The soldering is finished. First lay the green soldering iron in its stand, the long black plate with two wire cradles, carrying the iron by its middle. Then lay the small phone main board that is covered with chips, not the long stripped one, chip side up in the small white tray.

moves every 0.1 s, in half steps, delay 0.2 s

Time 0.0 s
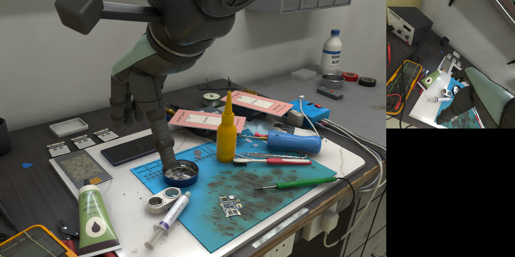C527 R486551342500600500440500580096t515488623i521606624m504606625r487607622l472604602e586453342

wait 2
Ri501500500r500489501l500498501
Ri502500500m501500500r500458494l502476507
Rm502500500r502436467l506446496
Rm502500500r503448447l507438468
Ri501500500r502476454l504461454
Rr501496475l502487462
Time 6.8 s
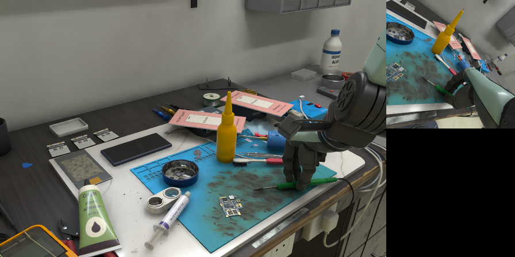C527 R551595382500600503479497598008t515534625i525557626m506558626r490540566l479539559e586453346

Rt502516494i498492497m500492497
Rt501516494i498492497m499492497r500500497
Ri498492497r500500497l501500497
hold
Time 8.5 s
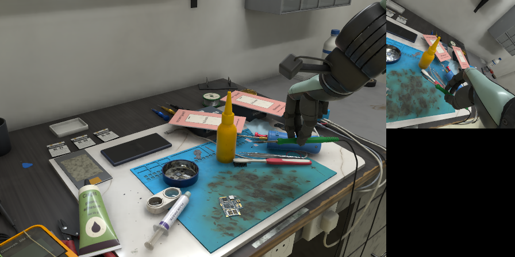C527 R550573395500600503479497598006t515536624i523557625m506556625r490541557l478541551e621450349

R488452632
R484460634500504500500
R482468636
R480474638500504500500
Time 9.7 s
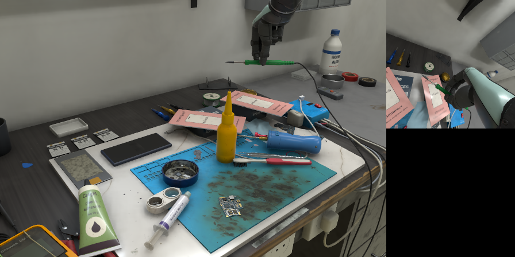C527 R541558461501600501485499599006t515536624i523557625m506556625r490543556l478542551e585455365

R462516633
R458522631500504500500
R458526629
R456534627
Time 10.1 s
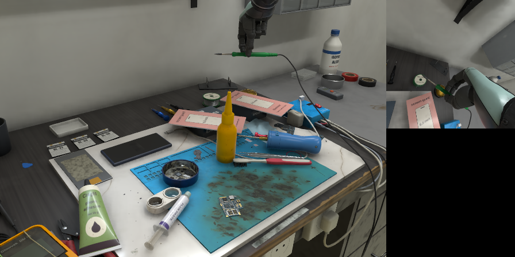C527 R535560483502600500487500599006t515536624i523557625m506556625r490543556l478542551e576463382

R456542625502502500500
R454554619
R454566613
R459582597500502502500
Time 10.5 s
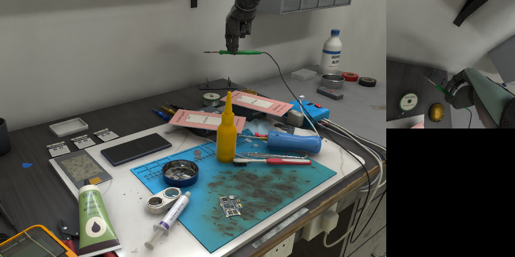C527 R528565504502600500488500599006t515536624i523557625m506556625r490543556l478542551e569477400

R463596581
R473596556
R484586532502500500500
R492556512t500515494m500493497
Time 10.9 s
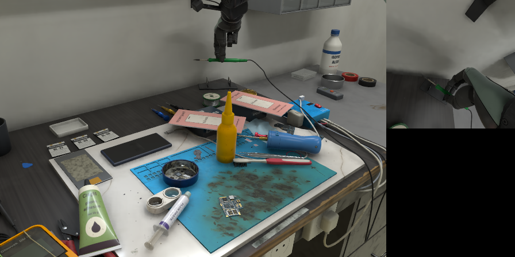C527 R521579520502600499489501599006t515536624i523557625m506556625r490543556l478542551e564494413

R496530504
hold
hold
hold
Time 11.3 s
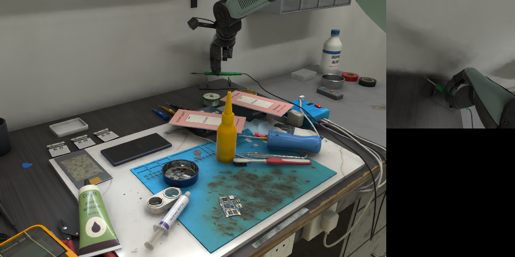C527 R520588523502600500489500599006t515536624i523557625m506556626r490543556l478542551e562499416

hold
R500498500
R500500500
R500504502500498500500
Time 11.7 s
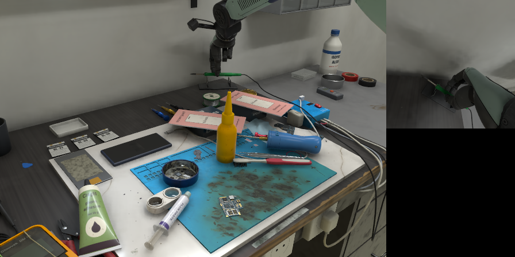C527 R520588523502600500489500599006t515536624i523557625m506556626r490543556l478542551e562499416

R500508504500496500500
R500512506
R498512506500496500500
R498514504
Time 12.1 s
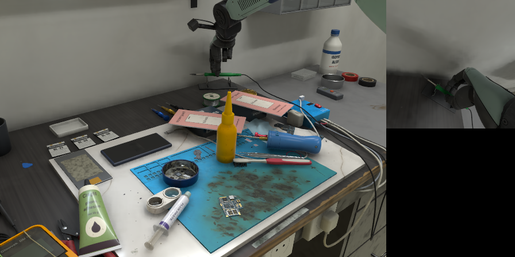C527 R520589523502600500488500599006t515536624i523557625m506556626r490543556l478542551e562500416

R500514502
R500514500
R502512500
R500512500
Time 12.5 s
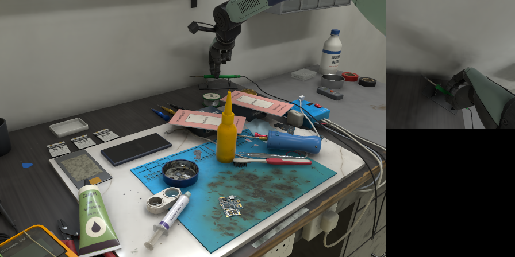C527 R520591524502600500487500599006t515536624i523557625m506556626r490543556l478542551e562501417

R500512500
R500514500
R500512500
hold
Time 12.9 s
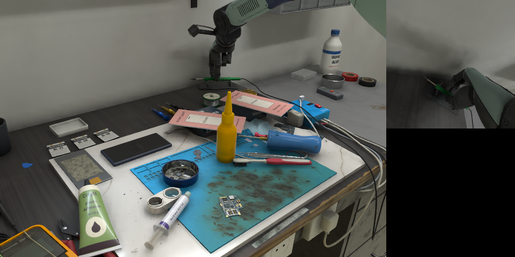C527 R520593524502600500487500599006t515536624i523557625m506556626r490543556l478542551e562502418

hold
hold
Rt500512496i499493498m500494498
Rt500505499i500497499m500498499
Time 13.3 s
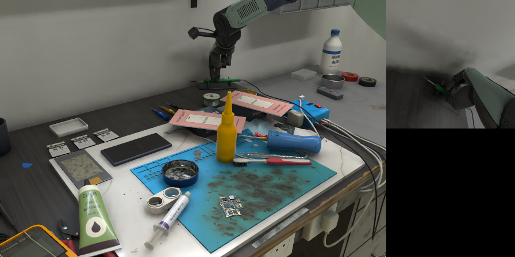C527 R520594524502600500487500599006t515536624i523557625m506556626r490543556l478542551e562503418

Rt500499500i500501500m500501500
Rt500497500i500503500m500503500
Rt500496500i500505500m500505500
Rt500494500i500506500m500508500r500499502l500499501
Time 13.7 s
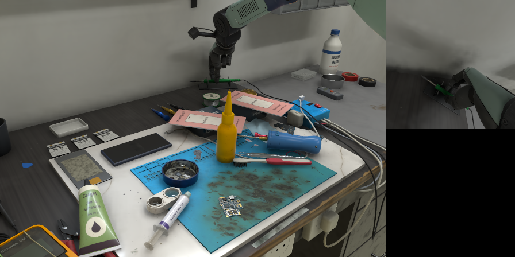C527 R520594524502600500487500599009t515534624i523559626m506558626r490543556l478542551e562502418

Rm500505500r500498506l501498506
Rt500499500i500502500r500499505l500498504
Rr500499503
Rr500498503l501499503
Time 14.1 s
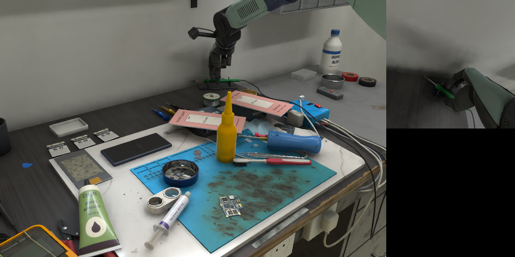C527 R520594524502600500487500599021t514529624i523564626m506564626r490541561l478540555e562503418

Rr500498504l501499503
Rr500499503
Rr500500502l500500502
hold
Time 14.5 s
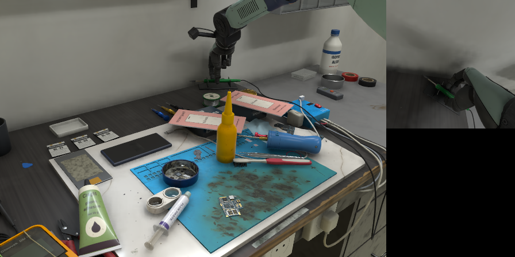C527 R520594524502600500487500599019t515530624i524564626m506564626r490539564l479539558e562503418

Rr500501501
Rr500501501
hold
R500486500
R502456496
R508420486500496500500
R518392472500488500500
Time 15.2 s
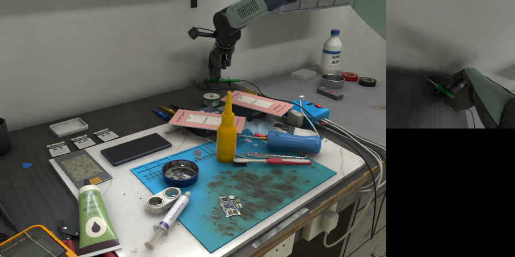C527 R520594524502600500487500599019t515530624i524564626m506564626r490540566l479539559e562502417

R529382452500478500500
R539386433500470500500
R543398415500466500500
R547410401500464500500
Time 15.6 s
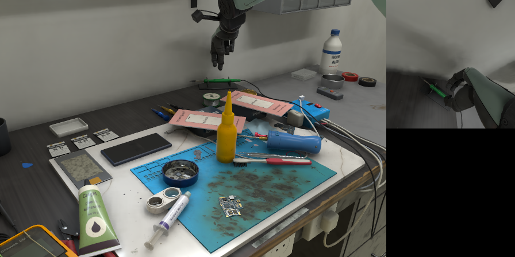C527 R523577519502600501479500598019t515530624i524564626m506564626r490540566l479539559e570486411

R548422391498462500500
R548434383498460500500
R544444377498458500500
R540454371498456500500
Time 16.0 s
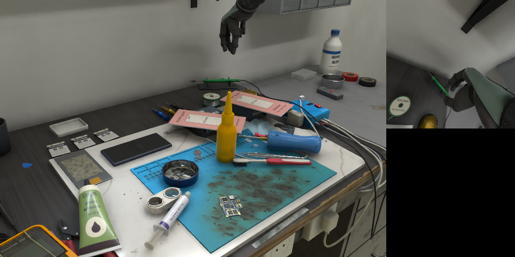C527 R530562503501600501460499592019t515530624i524564626m506564626r490540566l479539559e586469400

R536460366498456500500
R532468364498454502500
R528474362498454502500
R524480360498452500500
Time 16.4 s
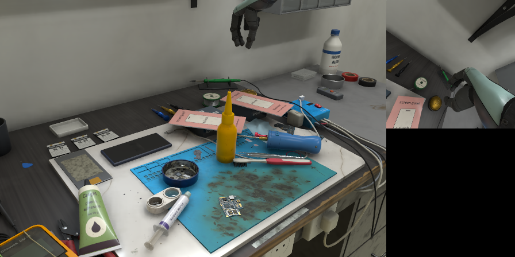C527 R537554482501600502439499579019t515530624i524564626m506564626r490540566l479539559e603458387

R516484358498452500500
R510490358498452500500
R506494358498452502500
R500500358498452502500
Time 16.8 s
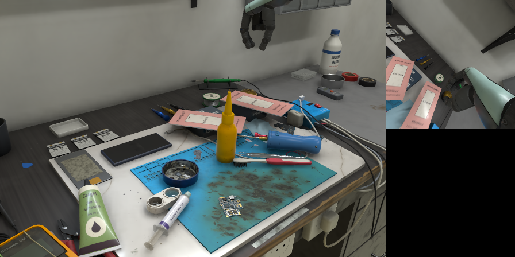C527 R541551459500600502420499560019t515530624i524564626m506564626r490540566l479539559e613453373

R496502358496452502500
R488508358496454500500
R484512358496454500500
R478516360498456500500
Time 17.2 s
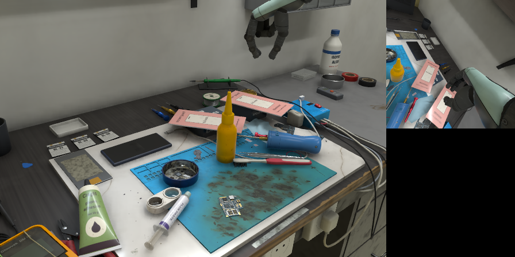C527 R541551435500600502407499536019t515530624i524564626m506564626r490540566l479539559e614450359

R472522362498456502500
R468528364498458502500
R462534365498458502500
R460542369498460500500
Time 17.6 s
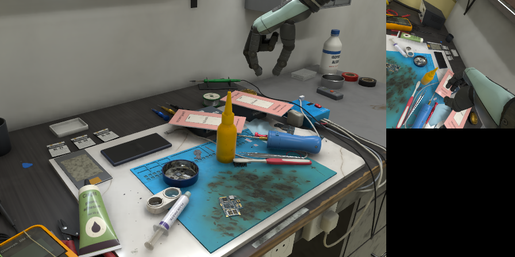C527 R537554412499600501401499512019t515530624i524564626m506564626r490540566l479539559e611450346

R454550373498462500500
R452558379498466500500
R450568387498470500500
R449580395498476500500
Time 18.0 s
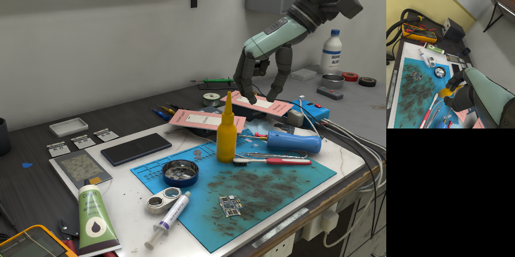C527 R530561391499600501401499489019t515530624i524564626m506564626r490540566l479539559e612450347

R451594409498484502500
R457608425
R467612446500496502500
R478606466
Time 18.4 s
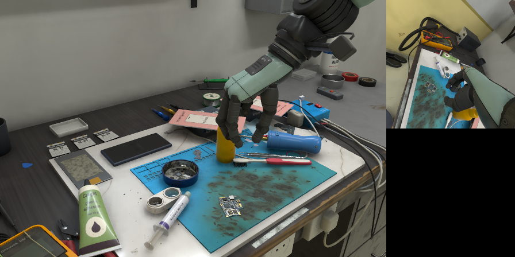C527 R522574374499600499403499476019t515530624i524564626m506564626r490540566l479539559e609453373

R488582482
R494548494
R498520498
hold
